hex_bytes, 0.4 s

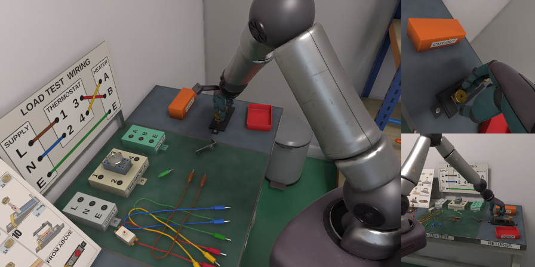R 44 643 812, 0 100 0, -16 0 99, 27, tips 15 25 125, 24 67 125, 7 67 125, -10 40 66, -21 39 60. Camera 696, -3 67 74, 100 4 0

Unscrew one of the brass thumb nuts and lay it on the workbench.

83D7DC800800800800BC480080C804800800800800800800800800800800800800
